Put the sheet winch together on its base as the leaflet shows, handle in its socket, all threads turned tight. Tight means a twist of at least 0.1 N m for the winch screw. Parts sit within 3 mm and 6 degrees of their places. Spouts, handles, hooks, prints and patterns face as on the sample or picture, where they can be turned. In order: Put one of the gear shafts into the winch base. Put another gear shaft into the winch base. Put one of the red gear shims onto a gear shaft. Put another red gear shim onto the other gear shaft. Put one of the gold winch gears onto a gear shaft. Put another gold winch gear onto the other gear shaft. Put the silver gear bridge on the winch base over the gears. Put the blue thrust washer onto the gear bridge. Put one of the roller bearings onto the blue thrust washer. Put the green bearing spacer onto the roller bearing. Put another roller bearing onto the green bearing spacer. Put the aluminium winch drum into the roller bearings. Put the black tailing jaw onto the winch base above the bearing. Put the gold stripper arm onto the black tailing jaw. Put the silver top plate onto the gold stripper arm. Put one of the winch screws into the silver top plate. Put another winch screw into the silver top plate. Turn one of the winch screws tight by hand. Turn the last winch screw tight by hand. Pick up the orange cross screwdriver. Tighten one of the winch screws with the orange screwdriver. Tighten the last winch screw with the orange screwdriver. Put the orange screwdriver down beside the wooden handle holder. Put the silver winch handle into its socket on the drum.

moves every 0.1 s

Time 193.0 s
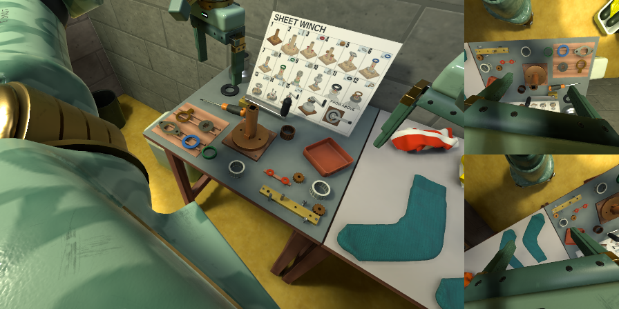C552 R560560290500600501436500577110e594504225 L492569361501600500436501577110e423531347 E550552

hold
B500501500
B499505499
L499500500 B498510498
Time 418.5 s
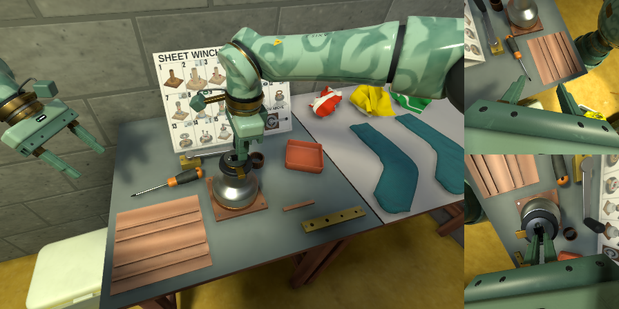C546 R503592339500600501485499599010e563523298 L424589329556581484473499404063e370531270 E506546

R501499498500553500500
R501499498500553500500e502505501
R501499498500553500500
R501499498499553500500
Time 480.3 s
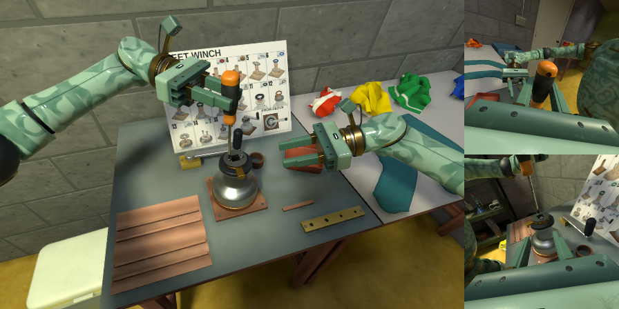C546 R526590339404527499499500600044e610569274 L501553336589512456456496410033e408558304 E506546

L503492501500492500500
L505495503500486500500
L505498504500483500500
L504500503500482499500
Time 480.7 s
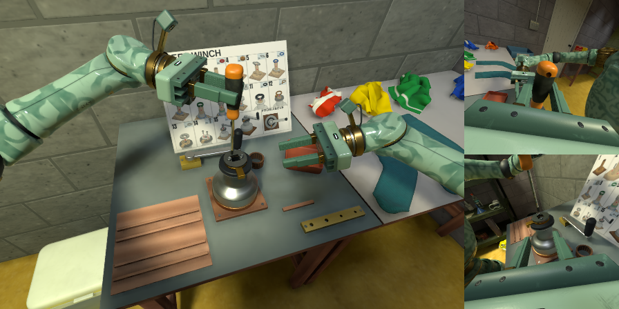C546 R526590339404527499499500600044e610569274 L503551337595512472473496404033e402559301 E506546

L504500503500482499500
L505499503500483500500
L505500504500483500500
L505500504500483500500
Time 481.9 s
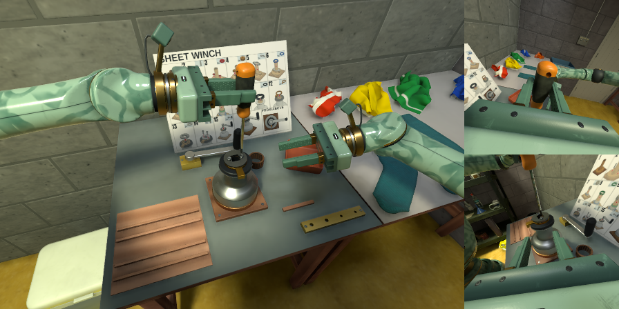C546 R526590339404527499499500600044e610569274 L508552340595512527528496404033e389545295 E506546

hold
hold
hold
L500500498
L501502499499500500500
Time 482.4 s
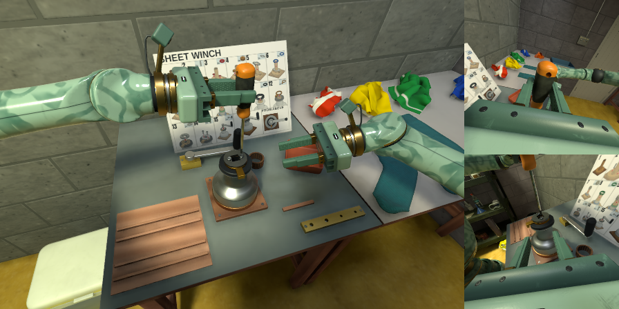C546 R526590339404527499499500600044e610569274 L508552340595512527528496404033e389545295 E506546

L501504499
L501505499
L500505499
L500505499
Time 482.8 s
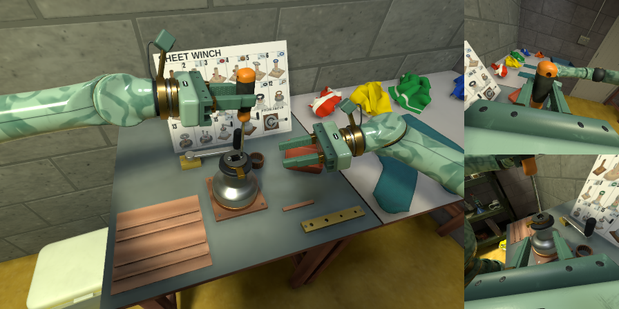C546 R526590339404527499499500600044e610569274 L508554340595512527528496404033e390546295 E506546

L500499499500500500500
hold
L500499500499500500500
hold
hold
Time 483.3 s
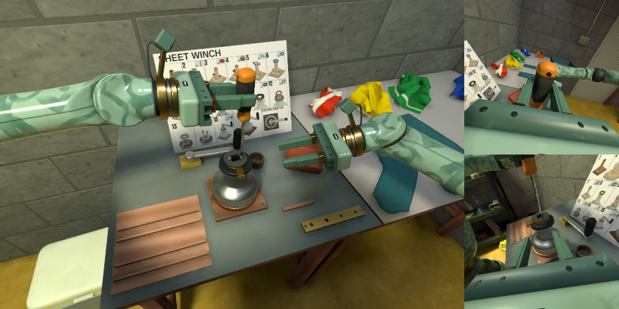C546 R526590339404527499499500600044e610569274 L508554340595513527528495404033e390546295 E506546

hold
hold
L501501500499505500500
L501503499499511500500
L499504497500515499500
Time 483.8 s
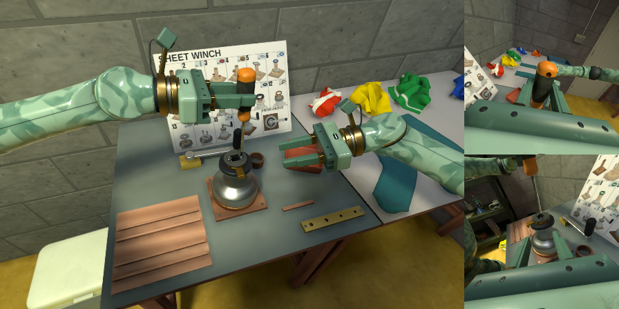C546 R526590339404527499499500600044e610569274 L508554340597513520520495402033e392555295 E506546

L500505496500516499500
L502504498499517500500
L502504498499517500500
L502503496500516500500
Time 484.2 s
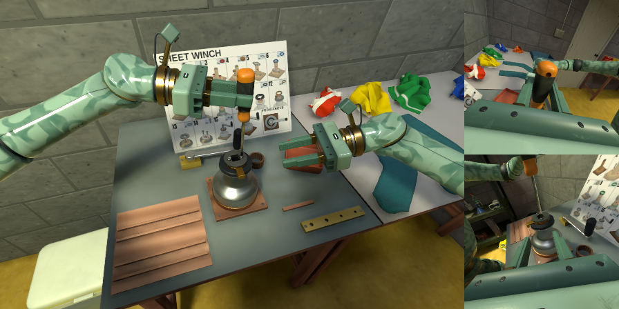C546 R526590339404527499499500600044e610569274 L508554339599512495496495400033e398563298 E506546

L502503496500516500500
L502503498499517500500
L501503497499517500500
L501503496500517500500
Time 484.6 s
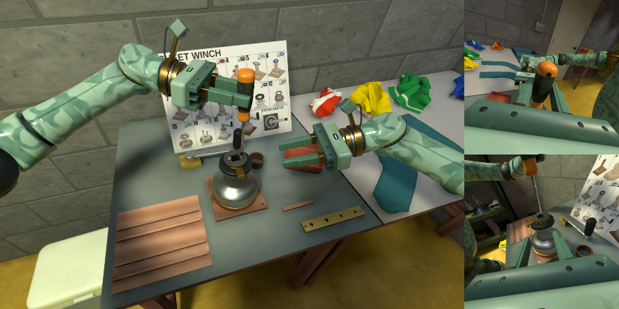C546 R526590339404527499499500600044e610569274 L508554339595511472472495404033e407562302 E506546

L501503496500517500500
L501503496500514500500
L501503497500510500500
L500500500500496500500
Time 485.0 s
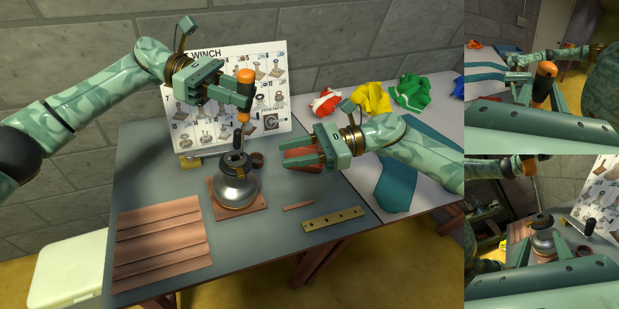C546 R526590339404527499499500600044e610569274 L507554338588511455455496411033e415559306 E506546

hold
hold
hold
hold
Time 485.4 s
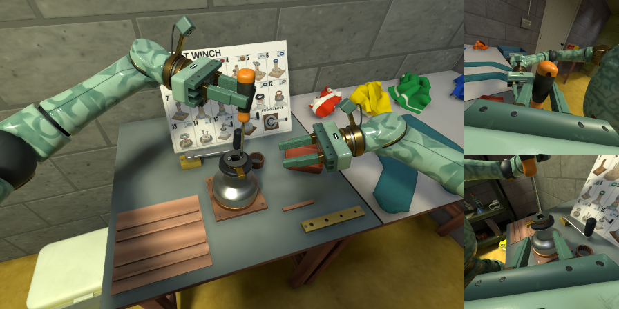C546 R526590339404527499499500600044e610569274 L508554338591511460460496408033e412560305 E506546

L500493500
L500488501500499501500
L498487501502498503500
L495492504503497506500
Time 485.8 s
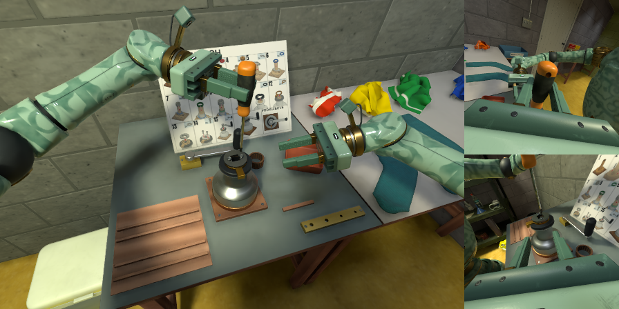C546 R526590339404527499499500600044e610569274 L507550339591513462462496408033e411558305 E506546

L491503508504495510500
L489515510505492514500
L488522511505491516500
L486524510505491516500
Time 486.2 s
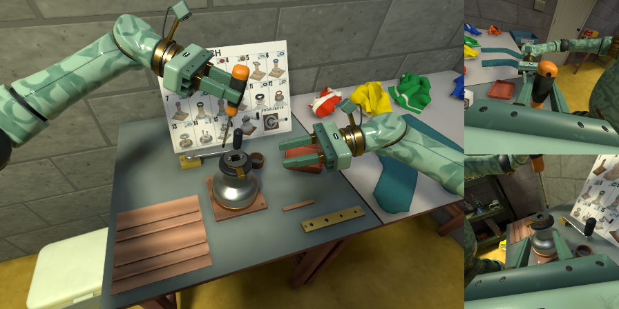C546 R526590339404527499499500600044e610569274 L503556343590533472472496404033e407552305 E506546

L485526509505491516500
L485527509504492517500
L485527507503492517500
L485528506503491517500
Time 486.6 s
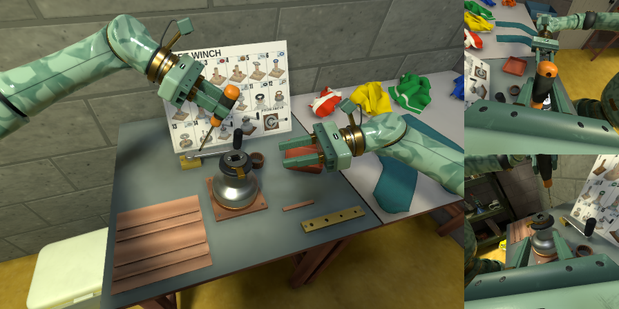C546 R526590339404527499499500600044e610569274 L498566347583553485484496401033e402548303 E506546

L484529505502491517500
L483528504502491517500
L484529502501492518500
L484529502500492518500
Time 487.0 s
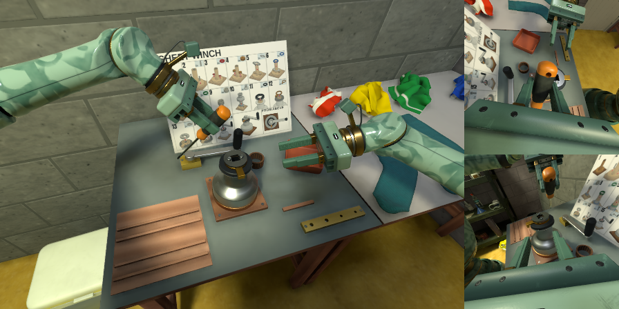C546 R526590339404527499499500600044e610569274 L490581349566575498500497400033e400544302 E506546

L482528502500491517500
L481528502499491517500
L481528502498491517500
L482528501498491517500
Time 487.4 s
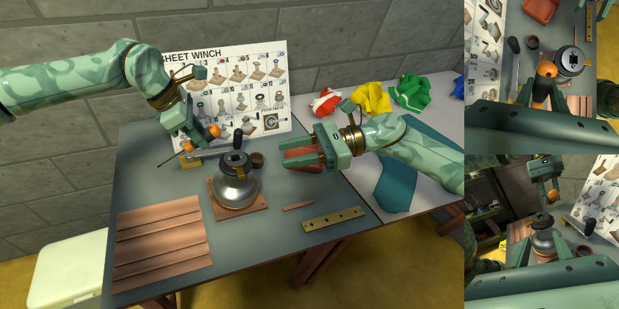C546 R526590339404527499499500600044e610569274 L482594350544589504514497401033e401542303 E506546

L483527499498492517500
L483527499497492517500
L482528500496491517500
L481528499496491517500
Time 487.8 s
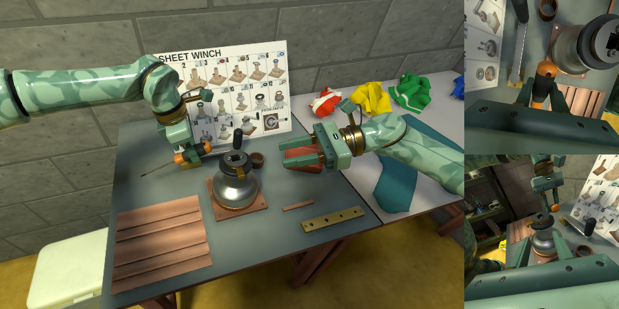C546 R526590339404527499499500600044e610569274 L474606350520598504528498404033e406541305 E506546

L482530498495492517500
L483531498495492516500
L486532499496493513500
L490531499497495509500
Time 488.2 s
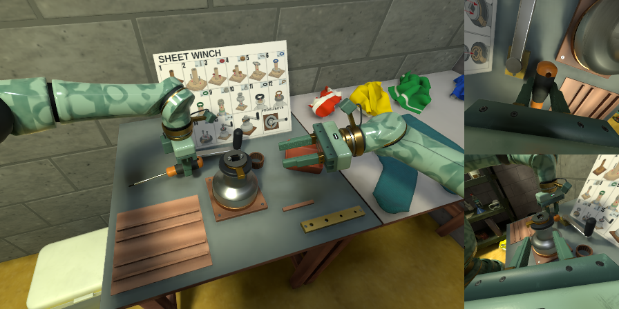C546 R526590339404527499499500600044e610569274 L467620350497600498539499408033e414543308 E506546

L495523498
L498516499500499502500
L499508500
L500502500500500500500
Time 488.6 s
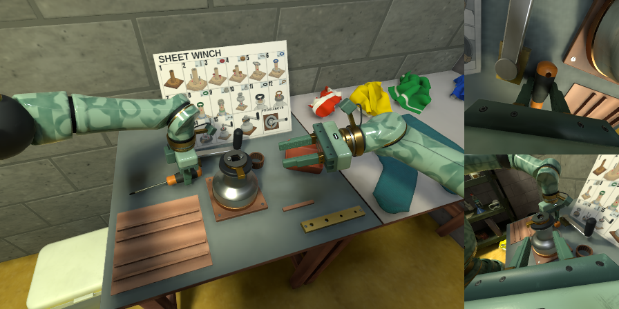C546 R526590339404527499499500600044e610569274 L465628350492600496542500409033e417547309 E506546

hold
hold
L500500499
L500502499
L501503499
